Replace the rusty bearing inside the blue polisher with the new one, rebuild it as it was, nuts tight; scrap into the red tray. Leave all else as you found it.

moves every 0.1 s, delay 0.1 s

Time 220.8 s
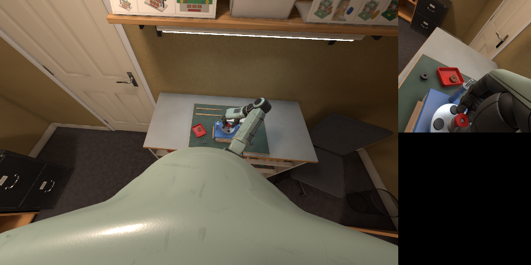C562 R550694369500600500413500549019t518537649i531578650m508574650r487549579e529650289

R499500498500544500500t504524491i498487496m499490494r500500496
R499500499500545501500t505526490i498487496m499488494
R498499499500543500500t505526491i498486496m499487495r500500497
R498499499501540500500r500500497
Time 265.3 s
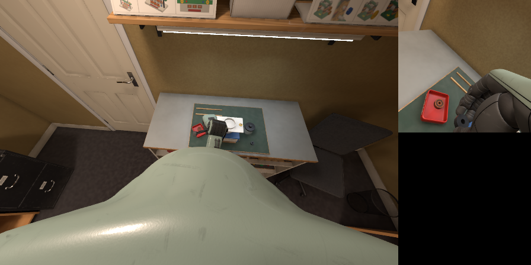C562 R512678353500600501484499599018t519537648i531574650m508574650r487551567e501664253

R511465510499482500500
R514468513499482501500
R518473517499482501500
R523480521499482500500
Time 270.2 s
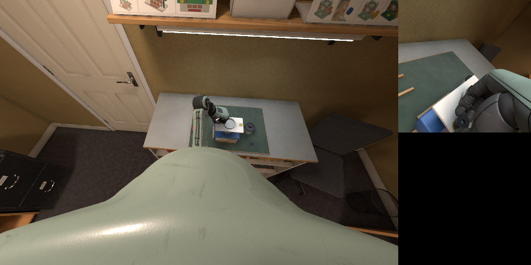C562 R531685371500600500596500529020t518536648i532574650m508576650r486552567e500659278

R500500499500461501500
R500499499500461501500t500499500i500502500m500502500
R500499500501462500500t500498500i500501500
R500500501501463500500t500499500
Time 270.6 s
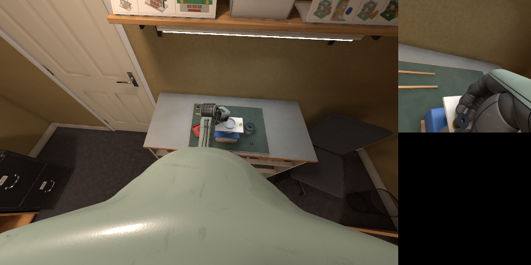C562 R530685371500600499565501576023t518535648i532577650m508578650r486552567e502662268

R500500500501465500500
R501498500501465500500r500500501
R502499500501465501500t501500501i499501500r500498505
R501499501501465501500r500498506
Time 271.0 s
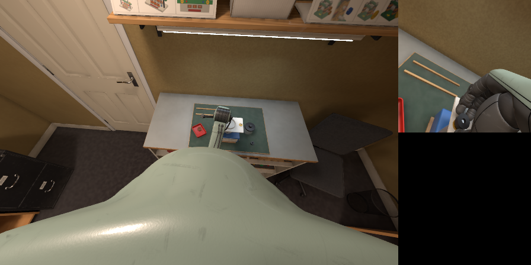C562 R531685371500600499518501598024t518535648i532577650m508578650r487552569e505662266

R501499501501465501500i499501500r500499506
R501499500501464500500r500499505
R501499500500462500500r500498505
R500499500500460501500t501499500r500498504
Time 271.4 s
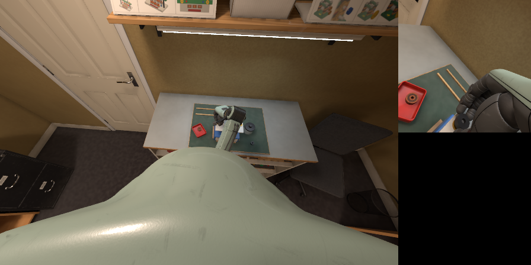C562 R531685371501600500463501593024t518534649i531578650m508578650r487549576e512660273

R501499501500458501500t501501500i500499500m500499500r500499503
R501500501500459501500t501505500i500495500m500496500r500500502
R501499501500462501500i500495500m500495500
R500499500500487500500t500505500i500495500m500499500
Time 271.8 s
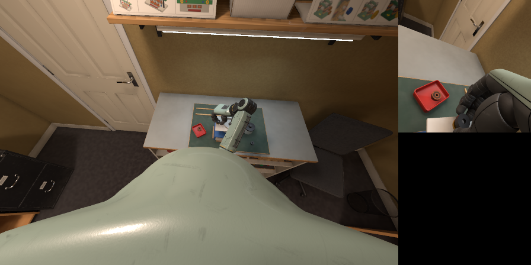C562 R531685371500600500416500555019t520537649i531575650m508575650r487548580e520654286

R500499500500519500500t500507498i499496499m500497499r500500499
R499499499500537500500t501518494i498491497m500493497r500500497
R499499499500542500500t503527490i497487495m499488495r500500496
R500499500500542500500m499488494r500500496
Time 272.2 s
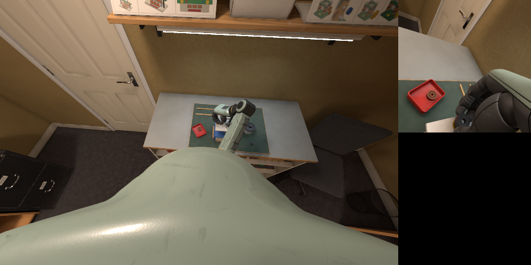C562 R531685371500600499447501585016t518539648i531574650m508575650r487548577e514659277

R500499501501540500500t505526490i498485495m499486494r500500497
R500499501501538499500r500500497
R500499501501536499500m500488495r500501497
R499499501501535500500
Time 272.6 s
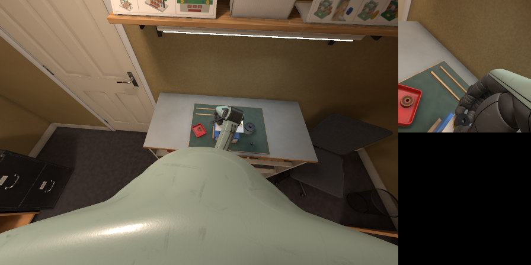C562 R531686371500600500503500600015t519539648i532573650m507573649r487549573e507662267

R500499501500534500500t504527490r500501497
R500499501500534499500
R500499501500534499500r500501497
R500499501500535500500
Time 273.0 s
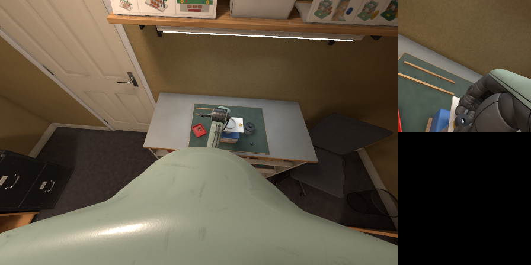C562 R531686371500600500553500585015t519539648i532573650m508573649r487550569e503663266

R500499501500536500500
R500499501500537500500r500501499
R500499501499538500500t503519494i498490497m500492497
R500499501499538500500t501506498i499497499m500498499
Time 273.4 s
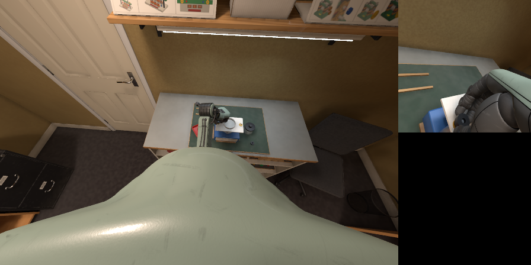C562 R530686371499600501590500544015t519539648i532573650m508573649r486551568e501661274

R501499501499533499500t500499500i500501500m500501500r500499501
R501499501499519500500
R500499500499507500500t501500500i500501500m500501500
Ri500502500
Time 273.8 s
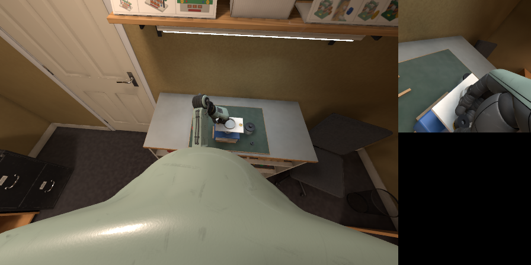C562 R531685371500600501599499513020t518536649i532574650m508575649r487550569e499658282

Rt501499500i500504500m500503500
R500500500499499500500t501498500i500504500
R500501500499488500500t501498499
R500501500500474501500m500500499r500500501
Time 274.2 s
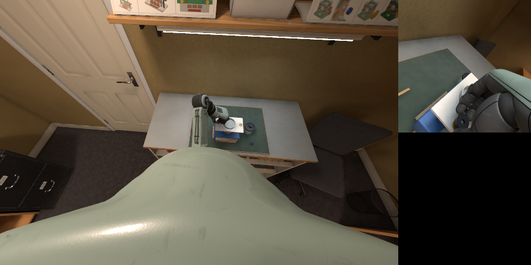C562 R531685371501600500598499520025t519534648i532579650m508578650r487550569e499659280

R500500498500465501500t500499500i499500500m501500500r500499505
R501499498500462500500m500501501r500499507
R501500499501462500500m500501501r500499507
R500500500501463500500r500499505
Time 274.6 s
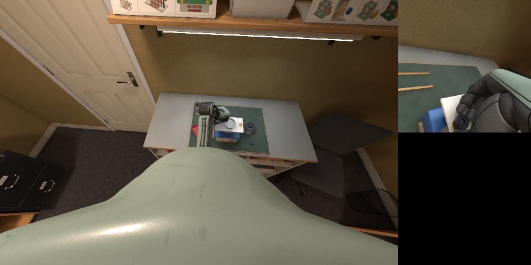C562 R531685371500600500573500569026t519533648i531579650m508578650r487549576e502662269

R500500500500465500500r500499504
R500500500500465500500
R501500499501465501500
R501500499501466501500
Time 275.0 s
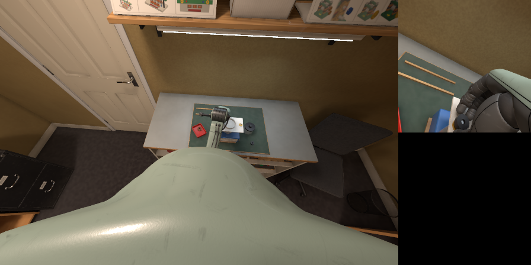C562 R531685371501600500527500596026t519533648i531579650m508578650r487548579e504663265

R501500500500466501500
R500500500500465500500
R500500501500464500500
R500500500500462501500
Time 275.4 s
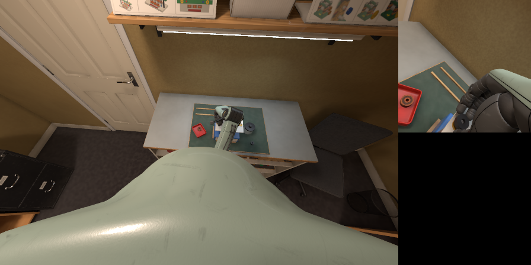C562 R531685371501600500474500597026t519533648i531579650m508578650r487548579e510661271

R501500500500460501500
R501500500499458500500t500501500i500497500m500498500
R501500500499459500500t500505500i500494500m500495500
R500500501499466501500i500494500m500495500
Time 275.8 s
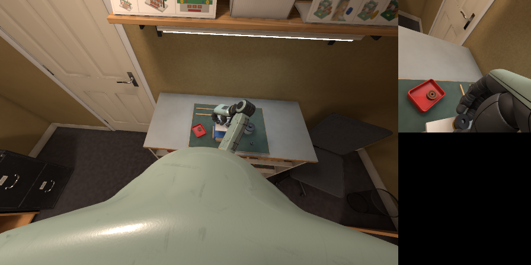C562 R531685371501600501423500564022t519535649i531576650m508576650r487548579e519655284

R500500500499494501500t500504500i500499500m500495500
R500500499499524500500t500503499i499496499m500498499
R500499498500539500500t501514496i498491497m500494497r500501498
R499499498500542500500t503523492i497486495m499490495r500500496
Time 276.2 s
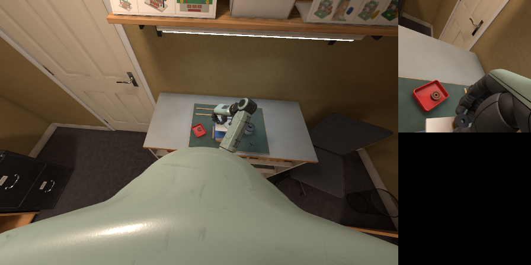C562 R531685371500600500437500578017t519538648i531575651m508574650r487548579e516657279

R499500500500541500500t504526491i497484495m499487494
R499500500500539500500m499486494r500500497
R499499500501538500500m500488495r500500497
R500499500501536499500t504526491i498485495r500500497
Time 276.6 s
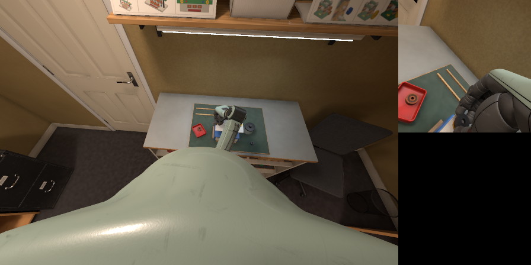C562 R531686371499600500492500600015t519538648i531574650m507572649r487548574e508662268

R500499500500535499500r500501497
R499500500500535499500r500501497
R499500500500534500500
R499499500500534500500r500501497
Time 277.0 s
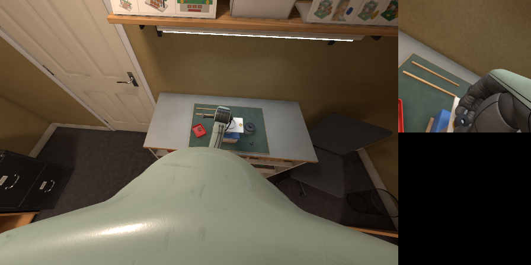C562 R531686371499600500544500590015t519539648i532573650m508572649r487549571e503663265

R499499501500535499500
R499500501500536499500
R500499501499537500500t504525491m500489495r500502498
R500500501499538500500t502515495i498491497m500493497r500501499
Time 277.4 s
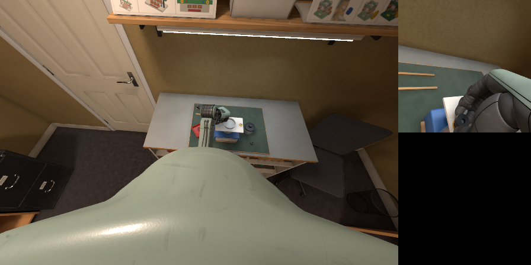C562 R531686371500600501584500554015t519539648i532573650m508572650r487551568e501661272

R500500501499537500500t500503500i500498500m500499500r500500501
R500499501499525500500t500499500i500501500m500501500r500499501
R500499500499497500500r500499501
R500500500499473500500i500501499m500500499
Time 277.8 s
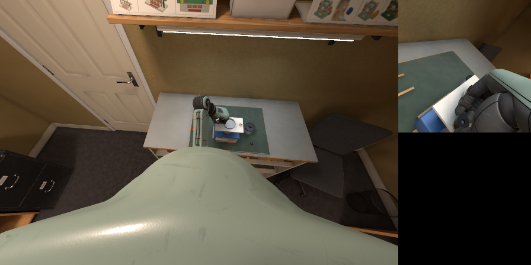C562 R531685371500600500596500527019t518536649i532574651m508574650r487551569e500659278

R500500499500463500500t501500500i500501500m500501500
R500500499501461500500t500497500i500504500m500504500
R500500500501463500500
R500500501500465500500m499503500
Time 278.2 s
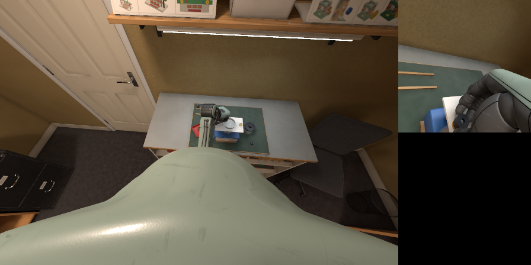C562 R531685371500600500567500575025t519534649i532578650m508577650r487550569e502662268

R500501500500465500500t500500499i500502500m500501500r500499503
R501500499500465501500t501501500i499501500r500499506
R501500499500466501500i499500500r500499507
R501500500500466500500r500499507
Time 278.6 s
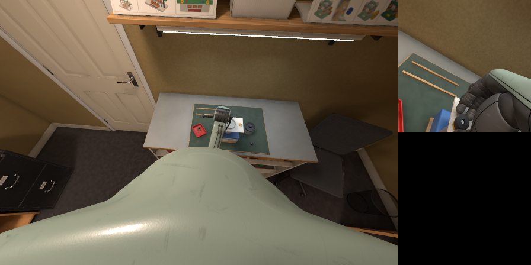C562 R531685371500600500520500598026t519534648i531579650m508578650r487549574e505662266

R500501500500466500500
R500500500500464501500r500500503
R501500500500463501500
R501500500500461500500
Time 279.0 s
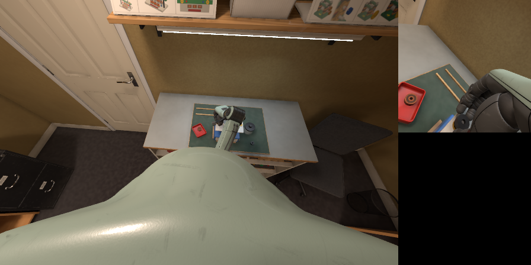C562 R531685371501600501466500594025t520534649i531579650m508578650r487548579e511660272

R501501500499459500500i500499500
R501500500499459501500t500503500i500495500m500496500
R500500500499460501500t500505500i500494500m500495500
R500500500499471500500i500494500m500495500
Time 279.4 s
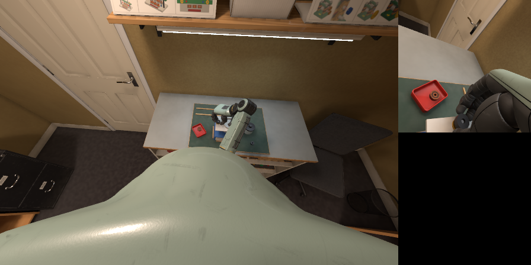C562 R531685371500600501418499557020t520536649i531576651m508575650r487549579e520654285

R500499500499488500500t500505499i499496499m500498499
Rt501515495i498491496m500495497r500500497
R500500499499500500500t502525491i497486495m500491495r500500496
Rt503527490i498485494m500490495
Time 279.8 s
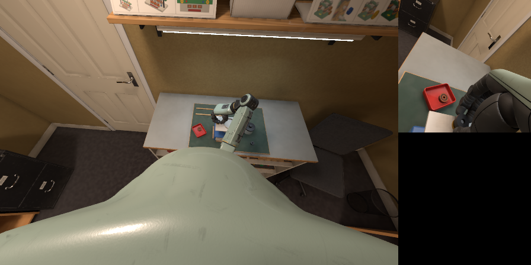C562 R531686371500600500412500547017t519538648i531575650m508573649r487549577e521653289

Ri498484495m499489496r500500497
R499499499500510500500r500500497
R499499499500526500500r500500497
R499499499500537500500r500501497
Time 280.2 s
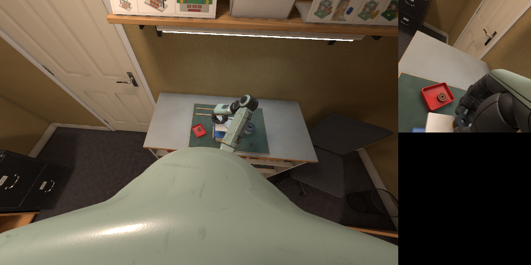C562 R531686371500600500422500563016t519538648i532574650m507573649r487549573e519655284

R499500499500541500500r500501497
R499500499500541500500
R499499500501540499500r500501497
R499500500501538499500
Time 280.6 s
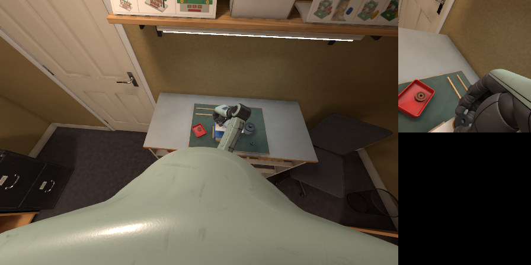C562 R531686371500600500473500596016t519538648i532574650m507572649r487550570e510661271

R499500500500537499500
R499500500500535500500t505526491r500501499
R499500500500534500500
R499499500500534499500
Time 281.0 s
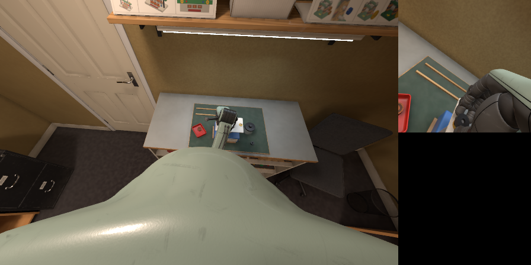C562 R531686371499600500526500597016t519538648i532574650m507572649r487551568e504663265

R499500500500535499500
R499500501500535500500
R500500501499535500500
R500500501499537499500
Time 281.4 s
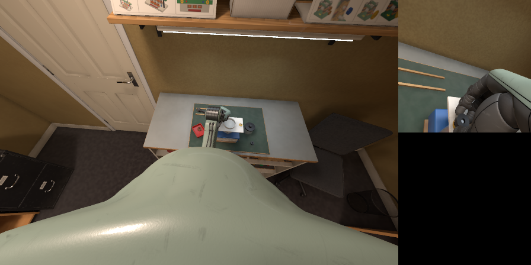C562 R531686371499600500571500570016t520538648i532574650m507572649r487551568e502662268

R499500501499538499500t503521493i497487496m500492497
R500499501499538500500t501508498i499495499m500497499
R500499501499534500500t499500500i500501500m500501500
R500500501499509499500t500500499
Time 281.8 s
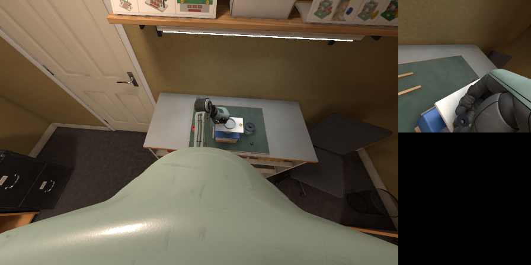C562 R531686371500600501598500522018t519536649i532575651m507573649r487551568e500659279

R500500500499480500500t501500500i500501500m500501500
R500500499500465500500i500501500m500501500
R500500499500462500500t501499500i500503500m500503500
R500500499500462500500t500498500i500503500m500503500
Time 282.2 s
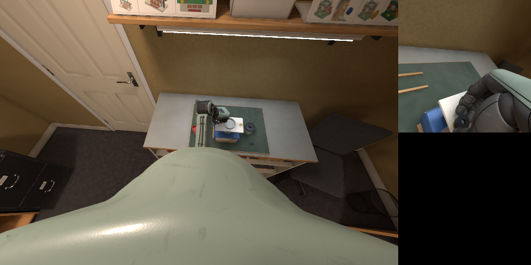C562 R530685371500600499580500560021t520535649i532576650m507575650r487551568e501662271

R500500500501464500500m500503500
R500500500501465500500i500501500m500501500r500500501
R501500500500466500500r500498505
R501501499500466501500m501500500r500499506
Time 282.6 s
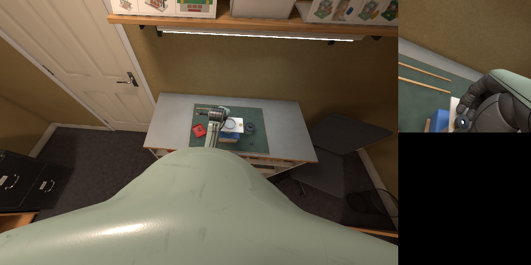C562 R531685371501600500537500593025t520534649i532579650m507578650r487551569e504663265

R501501499500466501500m501501500r500499507
R501500500500466500500i499500499r500499506
R500500501500465500500r500499505
R500500501500463501500r500499503
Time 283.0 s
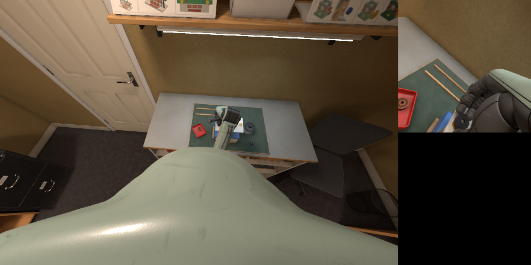C562 R531686371501600500486500599025t520534649i531578650m508578650r487549578e508662269

R501500500500461501500
R501500500499460500500r500500501
R501500500499459500500t500502500i500499500m500498500
R500500500499459501500t500505500i500497500m500496500
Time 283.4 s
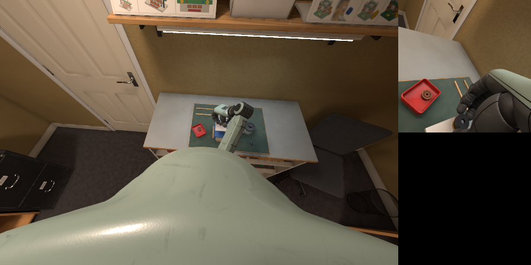C562 R531685371501600501432500573025t520534649i531578649m508578650r487549579e517657281

R500500500499470501500m500496500
R500500500499501500500t499500500i500497500m500495500
R499500499499528500500t500502499i500501500m500499500
R499500498500539500500t501513497i499496499m500496498r500500498
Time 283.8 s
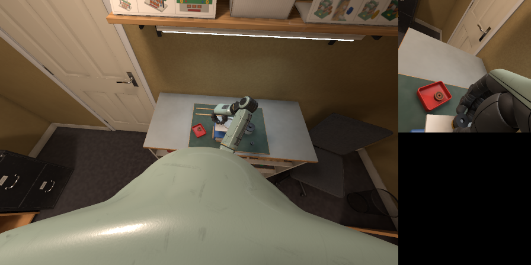C562 R531686371500600500428500569021t519535649i531576650m508574650r487549580e518656282

R499500498500542500500t503524492i499491497m499491495r500500496
R499500499500541500500t504528490i498488496m499487494
R498500500500539500500r500500497
R498500501500538500500i498487496m500487494r500500497
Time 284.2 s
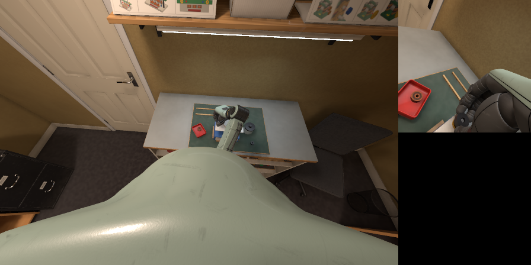C562 R531686371500600500481500598016t518539648i530576649m508574649r487549576e509661270

R498500501500536499500m500487495r500500497
R498499501500535499500t505526491r500500497
R498500501500535500500r500501497
R498500501500534500500
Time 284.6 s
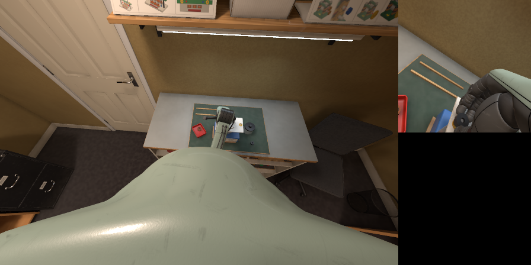C562 R531686371499600500534501594017t518539648i531575649m508574649r487549572e504663265

R498500501500534499500i498488496r500501497
R498500502500535499500
R498500502500537499500
R499500502500539500500t505526490r500501498
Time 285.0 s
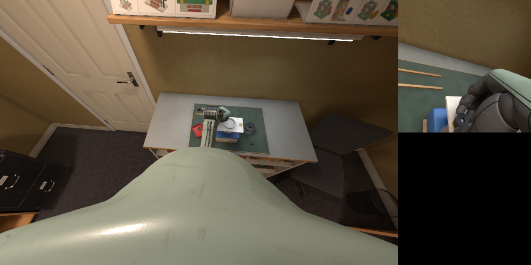C562 R531686371500600500577500564017t519539648i531575649m508574649r487550569e501662269

R500500502500539500500t503514496i499494498m499494497r500501499
R500500502499538499500t499500500i500499500m500499500r500500501
R500500502499529499500t499500500i500501500m500501500
Rt500500499
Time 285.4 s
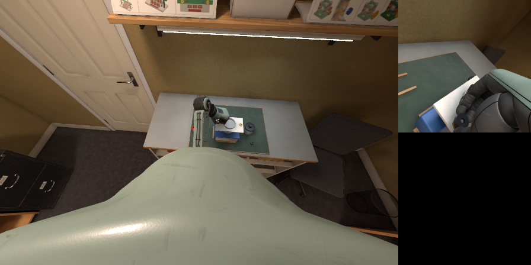C562 R531686371500600501599500517020t517536649i531575649m508575650r487550569e500659281

R500500501499503500500t501500500i500502500m500501500
Rt502500500i500502500m500501500
Rt502500500m500502500
hold
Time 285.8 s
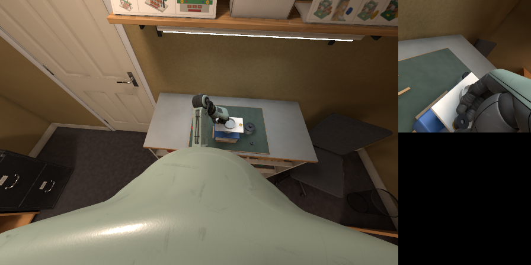C562 R531686371500600500599500514023t518535649i531577649m508576650r487550569e499658282

Ri500499500
R499500501
hold
R500500500
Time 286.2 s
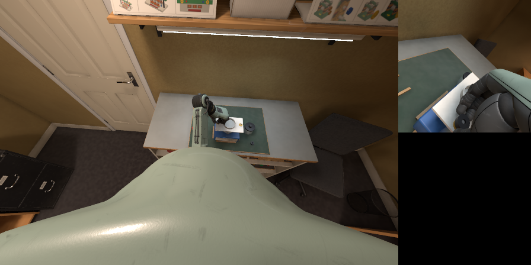C562 R530686371500600500599500514023t519535648i531577649m508577650r487550569e499658282

hold
hold
R500500500500485500500
R500500500500469500500
R501500498501463500500
